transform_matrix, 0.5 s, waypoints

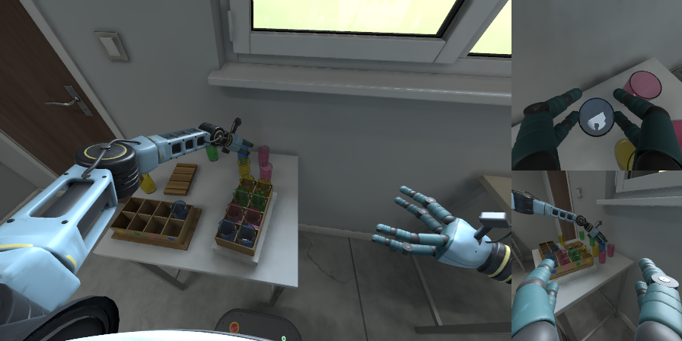R 370 -248 265, 57 79 -22, 81 -58 -2, 112, tips 19 -66 131, 19 66 131, -19 66 131, -19 -66 131. L 728 164 91, 62 -33 -71, -47 -88 -1, 41, tips 19 30 131, 19 -28 130, -19 -32 131, -19 32 131. Base. Camera 130 12 628, 65 11 -75, 16 -99 0
right matrix: 0.143 0.811 0.567 0.370 0.171 -0.585 0.793 -0.248 0.975 -0.016 -0.222 0.265; gripper: 0.112; thumb: 0.019 -0.066 0.131; index: 0.019 0.066 0.131; middle: -0.019 0.066 0.131; ring: -0.019 -0.066 0.131
left matrix: 0.624 -0.474 0.621 0.728 -0.340 -0.880 -0.330 0.164 0.704 -0.005 -0.710 0.091; gripper: 0.041; thumb: 0.019 0.030 0.131; index: 0.019 -0.028 0.130; middle: -0.019 -0.032 0.131; ring: -0.019 0.032 0.131
base: 0.000 0.000 0.000

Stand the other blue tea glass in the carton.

right matrix: 0.142 0.811 0.568 0.371 0.171 -0.585 0.793 -0.248 0.975 -0.016 -0.222 0.264
left matrix: 0.624 -0.474 0.621 0.728 -0.341 -0.880 -0.330 0.164 0.703 -0.006 -0.711 0.090; gripper: 0.019; thumb: 0.019 0.027 0.131; index: 0.019 -0.027 0.131; middle: -0.019 -0.027 0.132; ring: -0.019 0.027 0.132
